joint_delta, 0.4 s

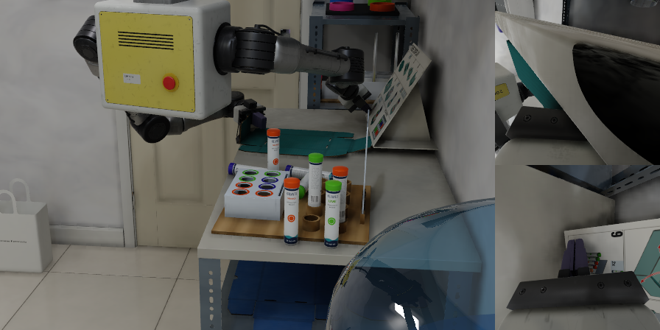R joints 75 27 -98 51 35 -51 18, 780 -343 905, 66 -38 -64, 30 -65 69, 0. L joints 34 1 -35 69 102 -93 96, 456 -83 907, -55 -82 -13, 83 -56 1, 0. Torso joints 361. Base. Camera -1527 -894 1528, 86 38 -34, 40 -92 0

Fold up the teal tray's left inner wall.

R498499500494501507497505 L515494499472505486487500 B500500500
